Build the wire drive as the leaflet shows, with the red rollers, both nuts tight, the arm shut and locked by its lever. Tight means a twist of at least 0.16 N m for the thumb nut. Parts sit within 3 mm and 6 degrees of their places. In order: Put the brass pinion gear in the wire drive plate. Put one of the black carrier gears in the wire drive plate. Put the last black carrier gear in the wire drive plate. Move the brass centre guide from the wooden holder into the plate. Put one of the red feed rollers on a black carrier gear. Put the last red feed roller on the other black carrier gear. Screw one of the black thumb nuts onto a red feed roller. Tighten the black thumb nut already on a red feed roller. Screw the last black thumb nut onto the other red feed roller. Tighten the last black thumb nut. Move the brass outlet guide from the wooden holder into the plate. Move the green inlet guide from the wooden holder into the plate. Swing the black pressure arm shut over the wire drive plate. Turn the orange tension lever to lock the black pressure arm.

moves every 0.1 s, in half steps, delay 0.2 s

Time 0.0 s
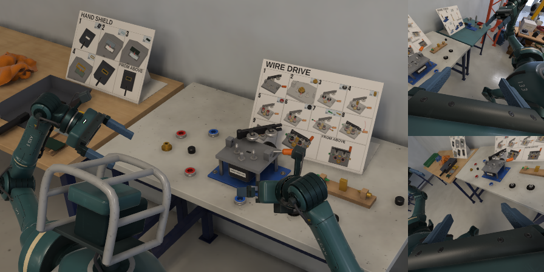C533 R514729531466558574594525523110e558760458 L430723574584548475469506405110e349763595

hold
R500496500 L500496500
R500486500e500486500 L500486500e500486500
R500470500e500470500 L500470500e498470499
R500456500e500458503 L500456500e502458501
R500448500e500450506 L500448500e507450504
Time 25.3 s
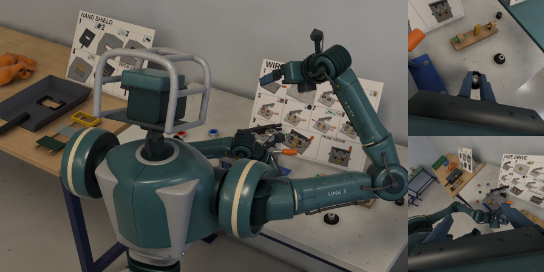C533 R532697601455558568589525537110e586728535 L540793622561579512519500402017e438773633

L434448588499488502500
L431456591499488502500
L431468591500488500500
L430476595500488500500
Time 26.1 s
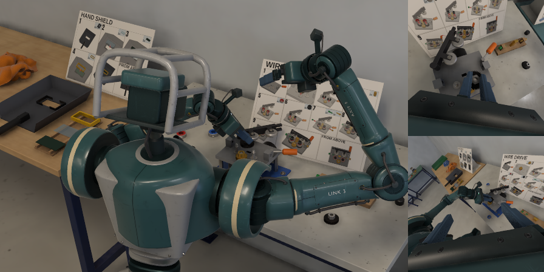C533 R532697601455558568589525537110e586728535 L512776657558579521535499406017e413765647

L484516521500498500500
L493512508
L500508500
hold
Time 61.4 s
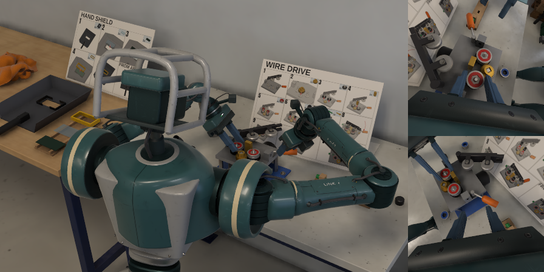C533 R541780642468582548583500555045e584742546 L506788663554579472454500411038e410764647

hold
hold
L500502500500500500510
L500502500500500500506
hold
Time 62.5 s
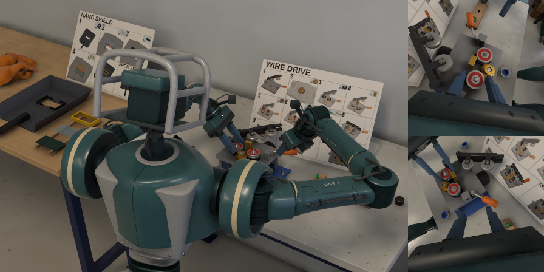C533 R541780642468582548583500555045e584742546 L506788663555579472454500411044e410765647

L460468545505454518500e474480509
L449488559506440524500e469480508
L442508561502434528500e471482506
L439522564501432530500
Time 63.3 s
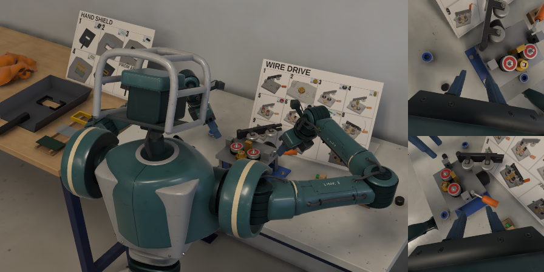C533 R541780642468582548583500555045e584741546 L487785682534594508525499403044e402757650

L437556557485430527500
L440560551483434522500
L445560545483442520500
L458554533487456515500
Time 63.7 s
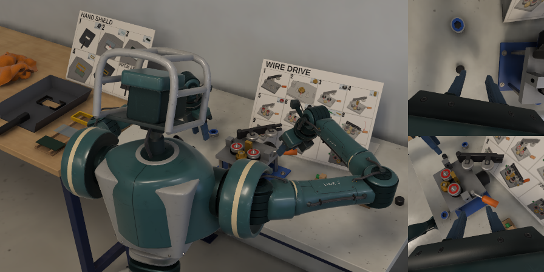C533 R541780642468582548583500555045e584741546 L474796693510599508568499427044e404756650

L474544520492470509500
L488532511496484505500
L496520505
hold
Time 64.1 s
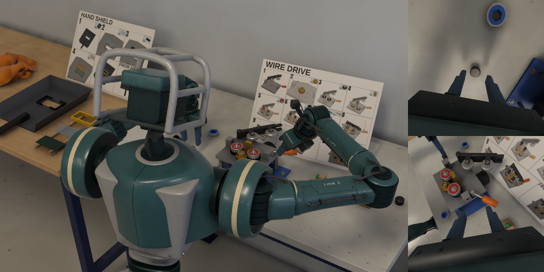C533 R541780642468582548583500555045e584741546 L466806699500600501587500450044e409757650

L500502500
hold
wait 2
L500516497498502499500
L498528496498504499500
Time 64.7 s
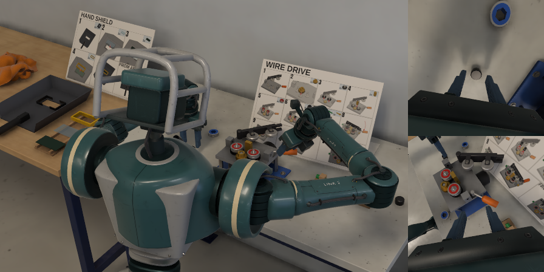C533 R541780642468582548583500555045e584741546 L466808700500600501587501451044e409757650

L500530497500504500500
L500518500
L501510498
hold
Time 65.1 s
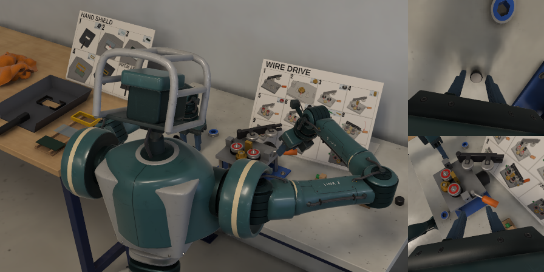C533 R541780642468582548583500555045e584741546 L466813699500600500586500449044e409759649

L500500500
L500500500500500500460
L500500500500500500460
L500500500500500500460
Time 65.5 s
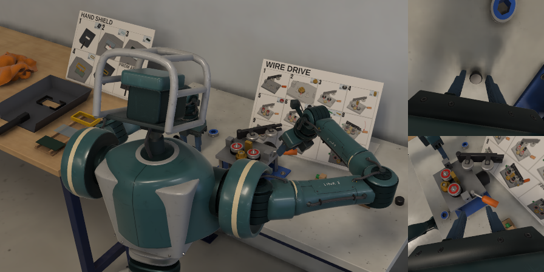C533 R541780642468582548583500555045e584741546 L466813699500600500586500449043e409760649

L500498500500500500466
hold
hold
hold
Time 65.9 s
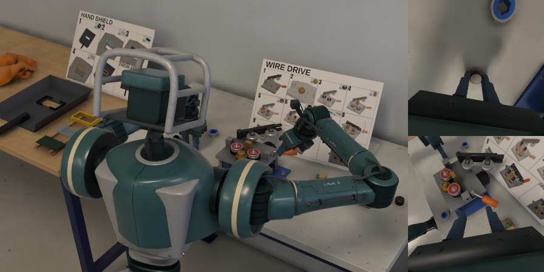C533 R541780642468582548583500555045e584741546 L466813699500600500586500449026e409760649

hold
L501478498500498500500
L505454494500490500500
L523426480498464499500
L541410462498436499500
L557408447500412500500
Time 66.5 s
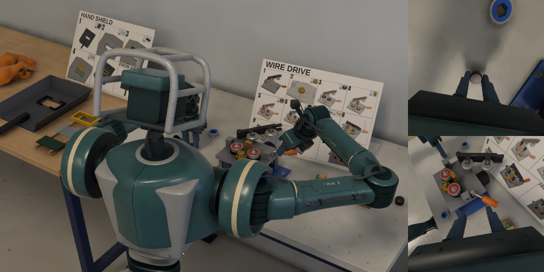C533 R541780642468582548583500555045e584741546 L467807698500600500589500454026e409757650

L565418438500394500500e545492497
L569432433498386499500e558500492
L571442432498384499500
L571452432498384499500
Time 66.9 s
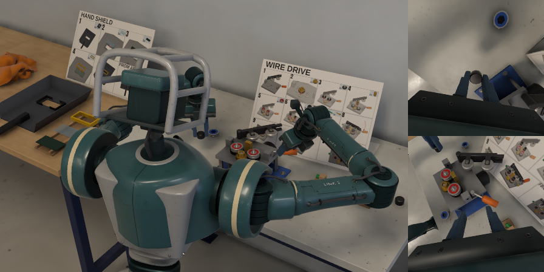C533 R541780642468582548583500555045e584741546 L477791689500600501600500507026e414754650

L569462433498386499500
L569474436498388499500e562496480
L564484439498396499500e554490484
L552496450498414499500e536488489
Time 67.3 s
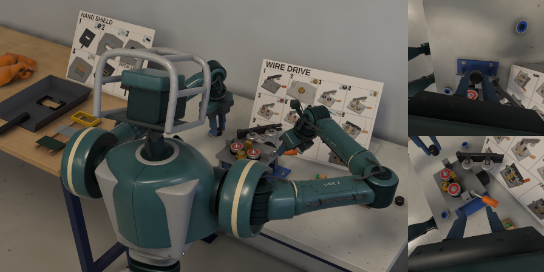C533 R541780642468582548583500555045e584741546 L494780673500600501555499584026e431754646

L539506462498436499500e524494491
L520514480498464499500
L509514492498486499500
L501510498
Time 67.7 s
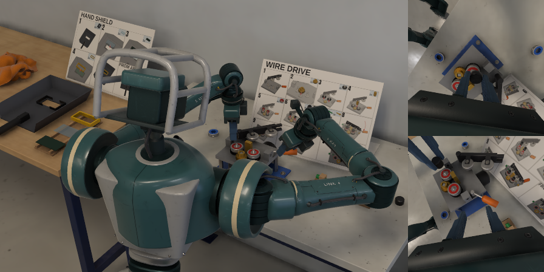C533 R541780642468582548583500555045e584741546 L504779664500600500502500600026e436753644

L500504500
hold
hold
hold
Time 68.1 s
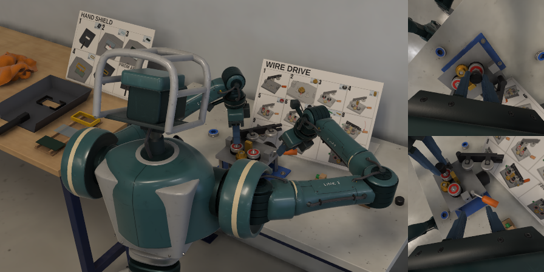C533 R541780642468582548583500555045e584741546 L504781663501600500500500600026e436754644

L499506502500500503500
L497512500499500504500
L498514499
L500512497
L500508500
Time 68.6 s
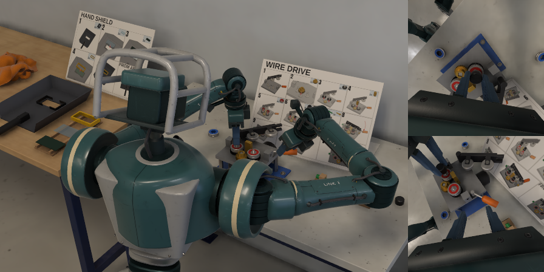C533 R541780642468582548583500555045e584741546 L504783663499600499500501600026e437754644

L500506500500504500500
L500504500500524500500
L500504500500552500500e489484509
L498504499500584500500e479458521
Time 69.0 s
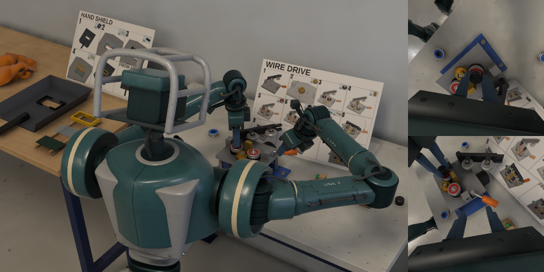C533 R541780642468582548583500555045e584741546 L504784663499600499502501600026e436755644

L498504499500604500500e476446524
L498504499499614502500
L498504499499616502500
L498504499499616502500
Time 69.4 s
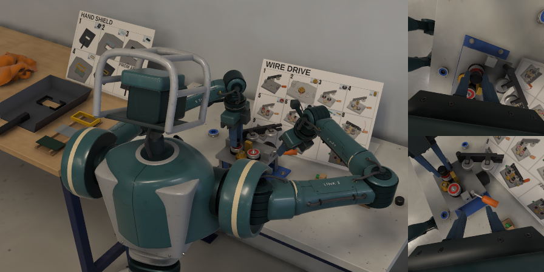C533 R541780642468582548583500555045e584742546 L504784664499600500567501574026e433746647

L497504497499618502500
L497504497497618500500
L497504497499618502500
L497504497499618502500
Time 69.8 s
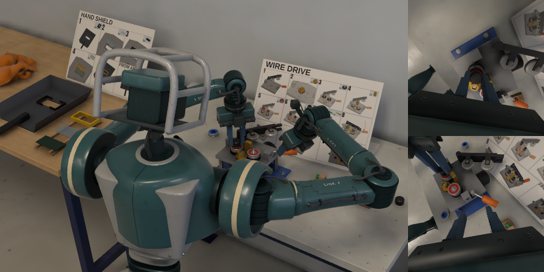C533 R541780642468582548583500555045e584742546 L504784664499600500600501501026e432743648

L497504497497616503500
L497504497497616503500
L497504497499616502500
L497504497499616502500
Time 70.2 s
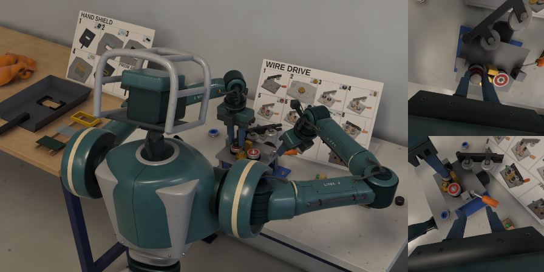C533 R541780642468582548583500555045e584742546 L504784664499600500575501434026e432742649

L497504497499618502500
L497504497499616502500
L496504499497618503500
L496504499497618503500
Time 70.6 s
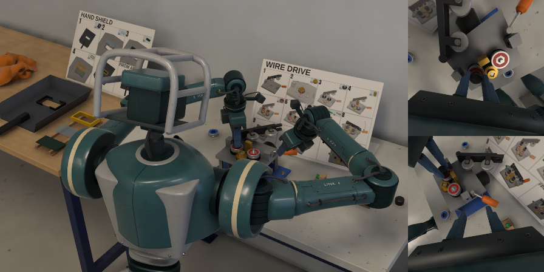C533 R541780642468582548583500555045e584742546 L504784664500600500502500400026e431740649

L496504499499618502500
L496504499499616502500
L496504499497618503500
L496504499497616503500
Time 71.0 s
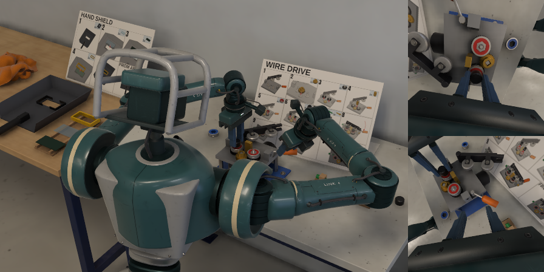C533 R541780642468582548583500555045e584742546 L504784663500600500428500431026e431738649

L496504499499616502500e500504500
L496504499497618503500
L496504499497618503500
L496504499499618502500
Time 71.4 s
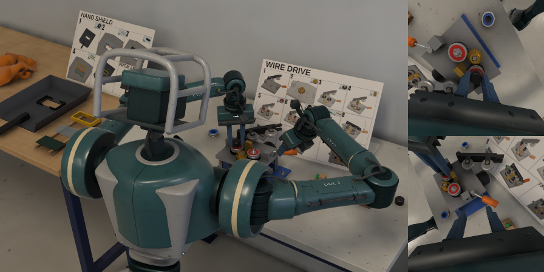C533 R541780642468582548583500555045e584741546 L504784663500600500401500516026e431738649

L496504499499614502500
L497504497500596503500
L497504497500572503500
L497504497499542502500
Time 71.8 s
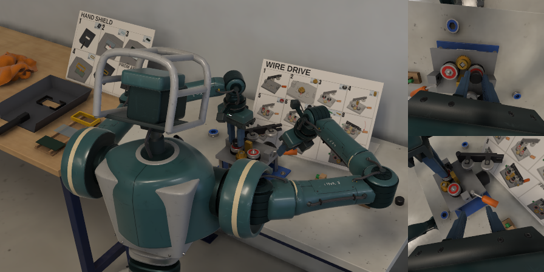C533 R541780642468582548583500555045e584741546 L504784664500600500441500581026e431736649

hold
hold
hold
L497504497500500503510
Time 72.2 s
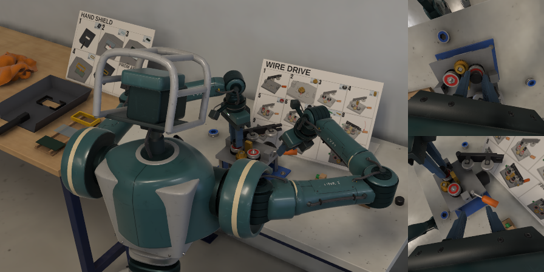C533 R541780642468582548583500555045e584741546 L504784664500600500457500590026e431736649

L497504497500500503505
hold
L500500500
L502496501
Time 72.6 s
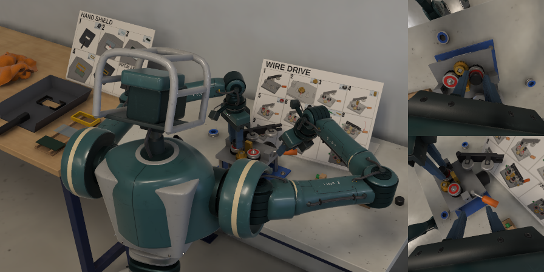C533 R541780642468582548583500555045e584741546 L504784663499600500457499590031e431736649

L500492500
L500488500500488500500
L500490500500464500500
L502494501500434500500
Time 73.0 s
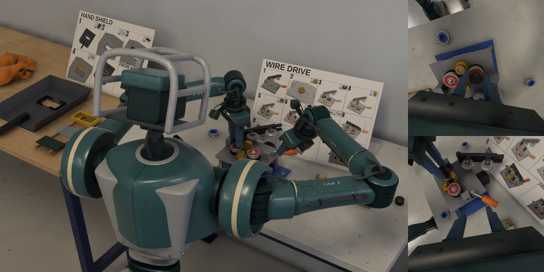C533 R541780642468582548583500555045e584741546 L504783663498600500454499589031e431736649

L500498500500406500500
L500500500501390498500
L500502500503386500500
L500500500502386501500
